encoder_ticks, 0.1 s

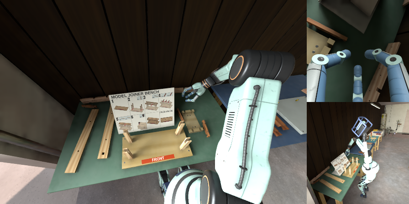R joints 29 40 87 42 66 -56, 503 -133 122, 10 57 -81, 99 0 13, 34, tips 0 -25 146, 21 12 146, -22 12 147. Torso joints 267. Base. Head -10 52. Camera 47 197 709, 61 -11 -79, -17 -99 0
2379,2503,3033,2521,2804,1413,34,0,-25,146,21,12,146,-22,12,147,267,0,0,2048,1935,2639

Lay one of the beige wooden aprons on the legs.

2343,2512,2964,2447,2744,1521,34,0,-26,146,21,13,147,-22,13,147,267,0,0,2048,1935,2638
